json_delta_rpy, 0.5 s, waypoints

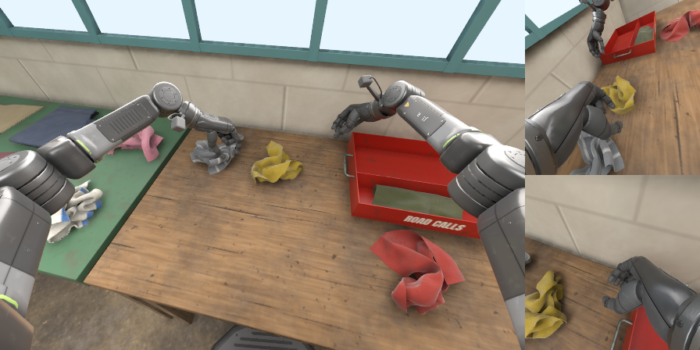R 717 -204 922, -9 54 -84, 99 -7 -14, 30, tips 15 24 124, 21 69 125, 4 70 125, -13 70 122, -27 72 109. L 571 140 931, -10 -20 -97, -42 90 -14, 17, tips 15 -24 124, 15 -69 125, 6 -44 75, -10 -40 66, -21 -39 59. Base. Head 4 46. Camera 95 6 1378, 66 5 -75, 7 -100 0

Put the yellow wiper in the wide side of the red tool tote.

{"right": {"position": {"x": 0.0, "y": -0.1, "z": 0.1}, "grip": 0.72, "thumb": {"thumb_x": -0.1, "thumb_y": -35.8, "thumb_z": -1.2}, "index": {"index_x": -5.4, "index_y": 36.1, "index_z": -1.6}, "middle": {"middle_x": 2.3, "middle_y": -25.5, "middle_z": -48.4}, "ring": {"ring_x": 2.8, "ring_y": -30.0, "ring_z": -50.9}, "little": {"little_x": 6.1, "little_y": -34.3, "little_z": -45.1}}, "left": {"position": {"x": 0.1, "y": 1.1, "z": -0.3}, "grip": 0.17, "thumb": {"thumb_x": 0.4, "thumb_y": -0.2, "thumb_z": 0.0}, "index": {"index_x": -0.3, "index_y": 1.6, "index_z": 0.0}, "middle": {"middle_x": 0.2, "middle_y": 0.1, "middle_z": 0.1}, "ring": {"ring_x": -0.2, "ring_y": -0.7, "ring_z": -0.8}, "little": {"little_x": 0.8, "little_y": -0.1, "little_z": -0.6}}, "base": {"forward": 0.0, "left": 0.1, "turn_left": 0.0}, "head": {"pan": 0.1, "tilt": 0.0}}
